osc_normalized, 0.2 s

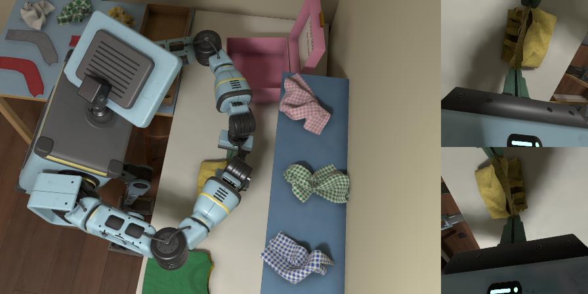R 510 -63 904, -17 11 -98, 99 0 -17, 2. L 507 56 903, -16 -9 -98, -99 1 16, 2. Base. Camera 578 -639 2399, -7 43 -90, 99 13 -1

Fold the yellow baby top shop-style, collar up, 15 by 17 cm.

[0.049, 0.002, -0.081, 0.000, 0.000, 0.000, 0.99, 0.055, 0.001, -0.083, 0.001, 0.004, 0.001, 1.00, 0.000, 0.000, 0.000]
